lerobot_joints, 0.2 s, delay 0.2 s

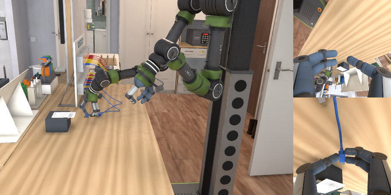R joints -19 23 60 -31 -54 -107, 653 -54 845, 11 19 -97, -80 61 3, 10, tips 0 -14 129, 12 13 130, -12 13 130. L joints 34 -6 136 11 -87 -163, 420 368 1079, 22 -26 -94, 76 65 0, 21, tips 0 19 129, 12 -19 130, -12 -18 131. Torso joints 734. Base. Camera 503 1356 1429, -12 -94 -31, -99 11 5
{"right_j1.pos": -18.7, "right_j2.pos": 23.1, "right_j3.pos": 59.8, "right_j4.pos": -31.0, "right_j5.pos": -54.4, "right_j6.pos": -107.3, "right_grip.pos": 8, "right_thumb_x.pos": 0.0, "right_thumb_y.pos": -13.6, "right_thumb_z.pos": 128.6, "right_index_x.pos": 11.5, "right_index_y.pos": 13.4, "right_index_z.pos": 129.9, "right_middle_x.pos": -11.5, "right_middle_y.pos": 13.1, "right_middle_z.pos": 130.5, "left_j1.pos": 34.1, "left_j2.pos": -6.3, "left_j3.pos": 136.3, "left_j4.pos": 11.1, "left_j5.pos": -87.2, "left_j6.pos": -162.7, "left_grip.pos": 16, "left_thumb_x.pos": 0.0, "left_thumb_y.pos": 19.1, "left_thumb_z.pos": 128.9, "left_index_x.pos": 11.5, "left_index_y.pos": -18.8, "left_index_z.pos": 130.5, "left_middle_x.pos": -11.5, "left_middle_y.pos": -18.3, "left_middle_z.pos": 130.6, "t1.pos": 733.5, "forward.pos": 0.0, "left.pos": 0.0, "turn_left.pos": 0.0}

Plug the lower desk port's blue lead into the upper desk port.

{"right_j1.pos": -16.9, "right_j2.pos": 16.7, "right_j3.pos": 82.9, "right_j4.pos": -28.2, "right_j5.pos": -71.5, "right_j6.pos": -112.7, "right_grip.pos": 0, "right_thumb_x.pos": 0.0, "right_thumb_y.pos": -1.1, "right_thumb_z.pos": 120.4, "right_index_x.pos": 11.5, "right_index_y.pos": 3.5, "right_index_z.pos": 123.9, "right_middle_x.pos": -11.5, "right_middle_y.pos": 2.0, "right_middle_z.pos": 124.4, "left_j1.pos": 34.1, "left_j2.pos": -6.3, "left_j3.pos": 136.3, "left_j4.pos": 11.2, "left_j5.pos": -87.2, "left_j6.pos": -162.7, "left_grip.pos": 16, "left_thumb_x.pos": 0.0, "left_thumb_y.pos": 19.0, "left_thumb_z.pos": 128.9, "left_index_x.pos": 11.5, "left_index_y.pos": -18.9, "left_index_z.pos": 130.4, "left_middle_x.pos": -11.5, "left_middle_y.pos": -17.6, "left_middle_z.pos": 130.5, "t1.pos": 733.5, "forward.pos": 0.0, "left.pos": -0.1, "turn_left.pos": 0.0}
